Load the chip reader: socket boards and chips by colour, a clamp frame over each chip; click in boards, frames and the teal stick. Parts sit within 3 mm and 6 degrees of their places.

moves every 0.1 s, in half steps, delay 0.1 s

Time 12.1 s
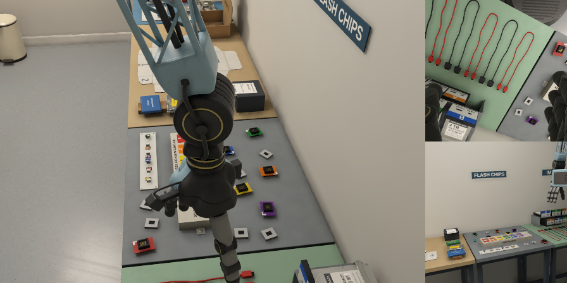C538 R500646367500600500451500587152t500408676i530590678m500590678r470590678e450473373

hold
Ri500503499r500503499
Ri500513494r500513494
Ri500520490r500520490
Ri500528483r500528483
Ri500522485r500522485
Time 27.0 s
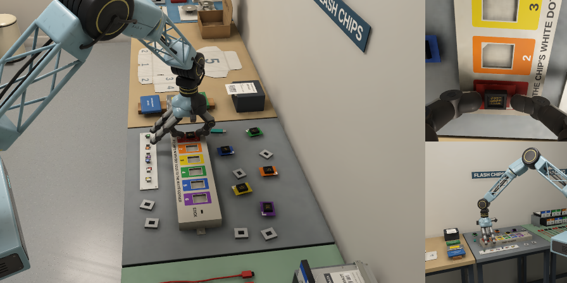C538 R484713526500600500401500486037t500469657i530625656m500529659r470625656e446569447

Rm500500501
Rt500501501i500497502m500497501r500497502
R498518498t500502501i500494505m500497501r500494505
R498514498i500494505m500497501r500494505
R498494498t500500501i500498502m500499501r500498502
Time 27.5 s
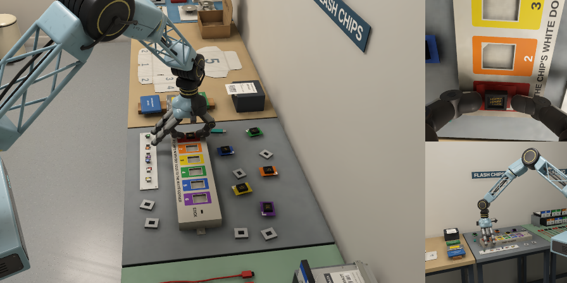C538 R485714526500600501401500486036t500469656i530621660m500529658r470621660e446569447

R504474500t500497501i500502498m500502502r500502498
R539460512500496500500t500496501i500505495m500505502r500505495
R577460523500492500500t500501501m500500501
R603478529500490500500t500502500i500503498m500498500r500503498
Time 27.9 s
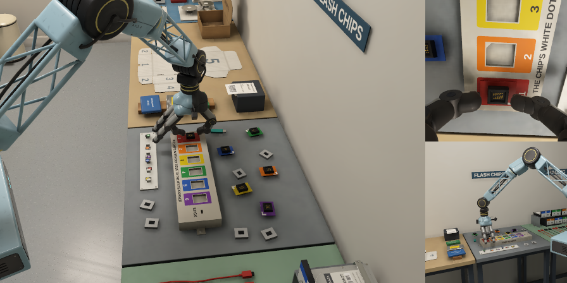C538 R489708527500600500401500484040t500467657i530622659m500531660r470622659e447570446

R610490531500488500500t500504500i500497503m500495499r500497503
R610494531500488500500t500502500i500501500m500498500r500501500
R610498531500490500500i500499500m500499500r500499500
R610502531500490498500t500502499i500499500m500497499r500499500
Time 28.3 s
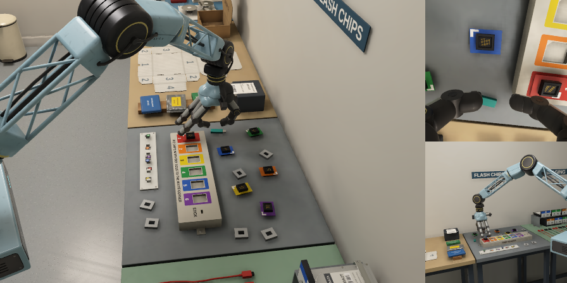C538 R509705533499600500403499477034t500470657i530621660m500527659r470621660e455581448

R608504531502488498500t500499500i500503497m500499500r500503497
R599510529502490498500t500501499i500503497m500497499r500503497
R591514526502492498500t500500501m500501501
R567518521500492498500i500505496r500505496
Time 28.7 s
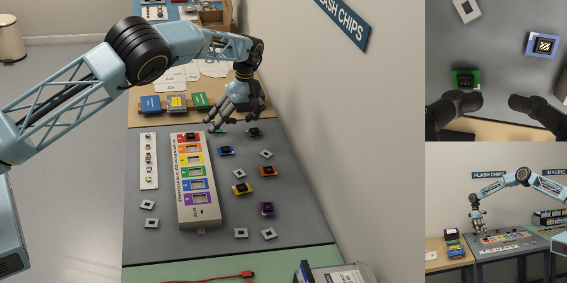C538 R533707540498600500405498469031t500471657i530618663m500525659r470618663e464606456

R545520516
R522514507
R508506504i500504496r500504496
hold
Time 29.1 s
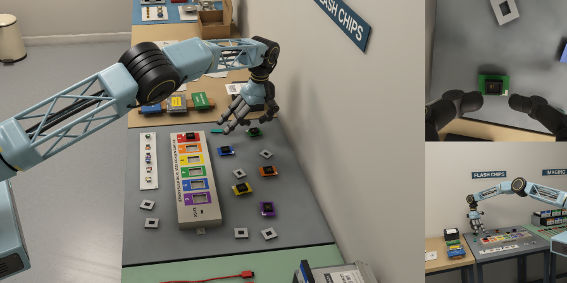C538 R541710542499600499406498466032t500471658i530622659m500527660r470622659e465616460

hold
R500500500i500505496r500505496
Ri500505496r500503497
Rr500504497
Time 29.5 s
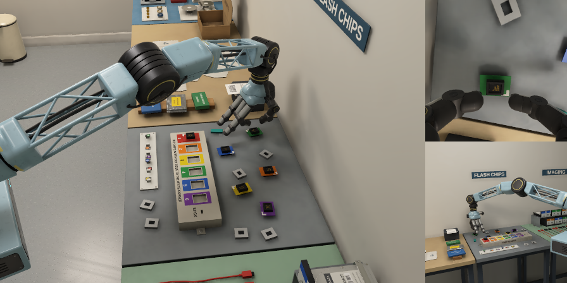C538 R542710542499600500406499466032t500471658i530623659m500527660r470623659e465616460

R500498500i500500499r500501499
hold
Ri500502498
Ri500503497r500502498
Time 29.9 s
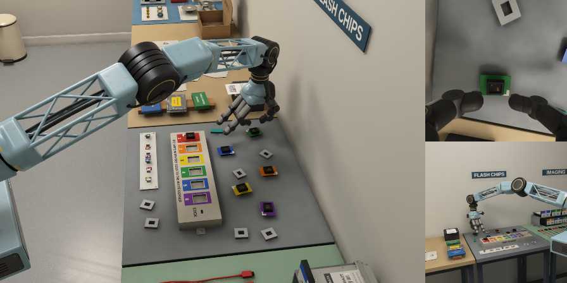C538 R542710542499600500406499466032t500471658i530620661m500527660r470623659e465616460

Ri500503497
R500506500i500505496
R500518502
R500530502i500505496
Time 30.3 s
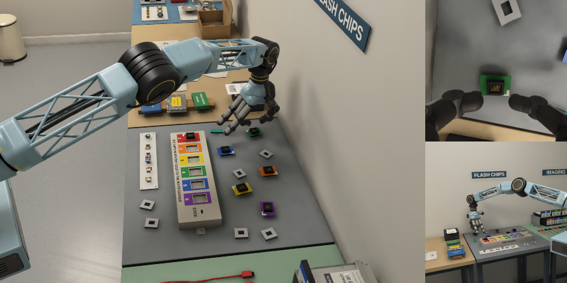C538 R542710542499600500406499466032t500471658i530621660m500527660r470622659e465616460

R500536500
R500530498t500503500m500497500r500502498
R500516500t500505500m500495500
R500506500
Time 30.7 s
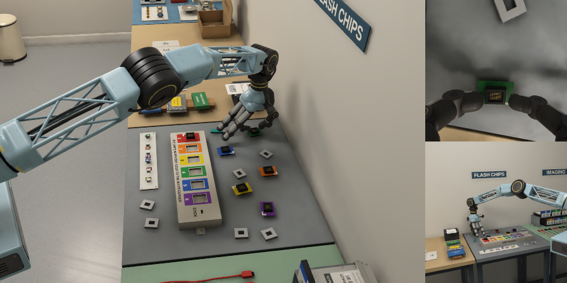C538 R542717543499600500406499466028t500473658i530625657m500525660r470622660e466620461

R500502500t500504500m500495500
Rt500503500m500495500
Rt500503500m500495500
Rt500500499i500499501m500498499
Rt500501498i500495504m500496498r500499501
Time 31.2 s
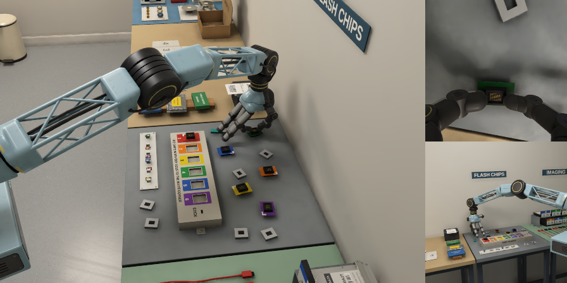C538 R542717543499600500406499466022t500476659i530625657m500521661r470622660e466620461

Ri500493506r500496503
Rt500503498i500493506m500495498r500495504
R500498500i500492506r500495504
R496480494i500493505r500494504
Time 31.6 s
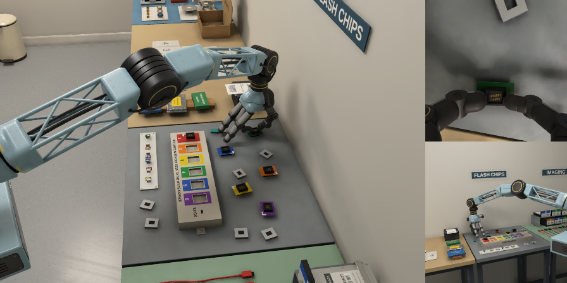C538 R542717543499600500406499466022t500475658i530618663m500520660r470617663e466620461

R489460488
R475454471502502498500i500495504
R458464454502504500500i500494503r500495503
R449472438500506500500i500496502r500494504
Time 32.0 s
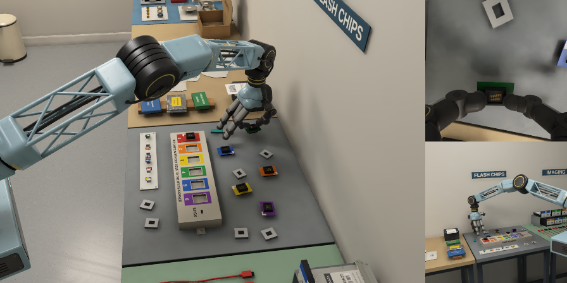C538 R537710537500600500405500468022t500475658i530610669m500520660r470611668e465605453

R441476431500508502500i500499500
R432482423498508502500i500498501
R428486413498508502500
R424488409500510502500
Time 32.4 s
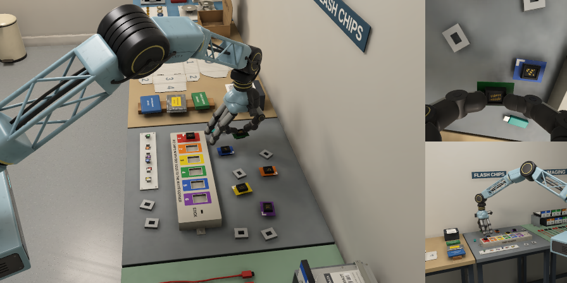C538 R525707524501600500404501473021t500475658i530607670m500520660r470606671e462588444

R424490407500510502500
R424492407498510502500
R422496409498510502500
R422498409498510502500e454432458
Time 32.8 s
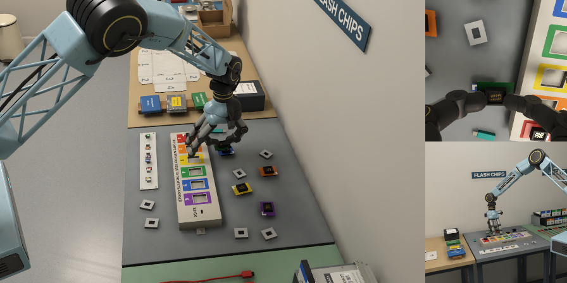C538 R509705505501600500402501480019t500476657i530605671m500518660r470606671e454569431

R426500411498508502500t500502499m500498499e454440462
R432502419498508502500t500499501i500515490m500501501r500514490
R456502448t500503501i500519486m500498501r500519486
Rt500504501m500497501
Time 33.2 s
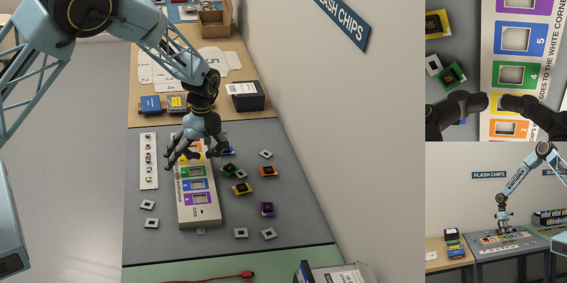C538 R494705487501600500401501486015t500478657i530613666m500516659r470612667e445556423

Rt500505501m500496501
R502502504t500505500m500496500
Rt500505500m500495500
R500500500t500504500m500495500
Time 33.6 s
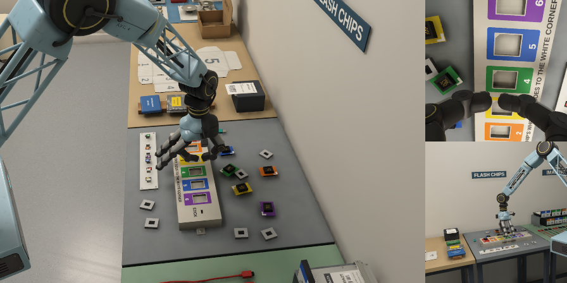C538 R494705487500600500401500486004t500484658i530624657m500511660r470624657e444555421

Rt500500499m500502500
R504496500500512500500t500495500m500508500
R510492502500532500500t500492500m500512500
R518492503500556500500t500489500m500512500
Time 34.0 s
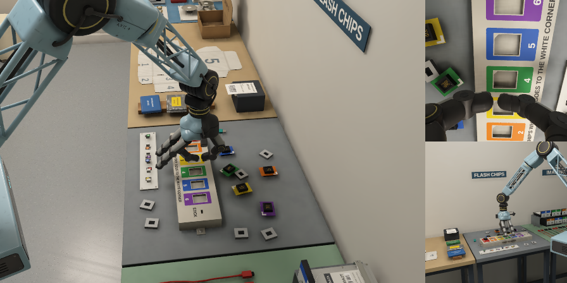C538 R495705487500600500400500496011t500481658i530624657m500516660r470624657e443555422

R526494505500574500500t500489500m500511500
R530496505500586500500
R530496505500590500500
R530498507500590500500t500498500
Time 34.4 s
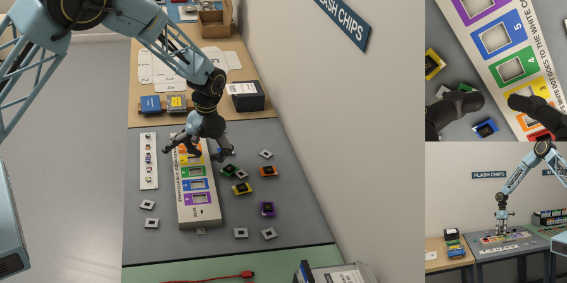C538 R500704488500600500415500552032t500471658i530624657m500526660r470624657e441555428

R530498507500588500500
R530500507500588498500
R528502505500588498500
R528502507500590500500
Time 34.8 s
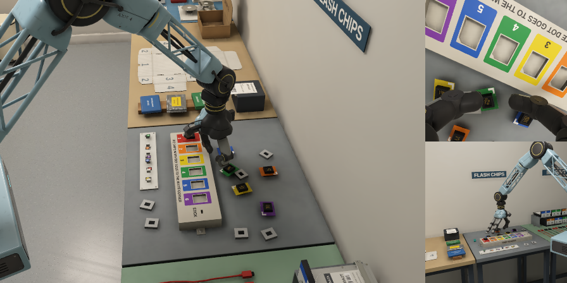C538 R506703489500600500456500590033t500471658i530624657m500527660r470624657e440556434

R530504505500590500500
R530506507500588500500
R530508507500588500500
R530512505500586500500e494522546
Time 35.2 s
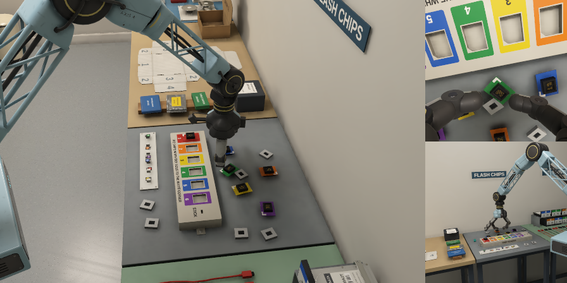C538 R512704490500600500519500598033t500470658i530624657m500527660r470624657e439559441

R526514505500580500500e494522544
R518518505500562498500
R514522501498544498500
R510518500500524500500
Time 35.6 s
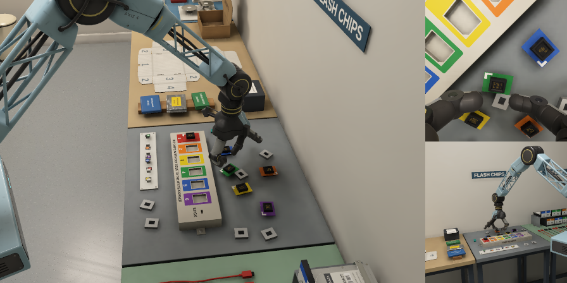C538 R517708491500600500566500576033t500471658i530624657m500527660r470624657e438564450

R504508500500510500500
hold
hold
hold
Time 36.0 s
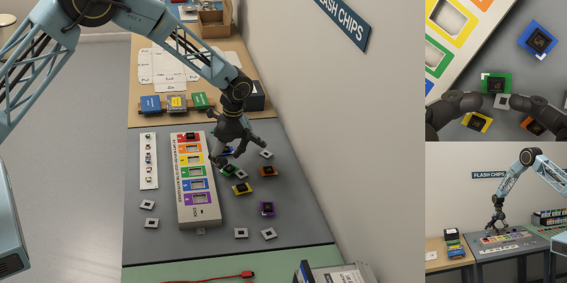C538 R518709491500600500571500570033t500471658i530624657m500527660r470624657e439566452

hold
hold
R498502500
hold
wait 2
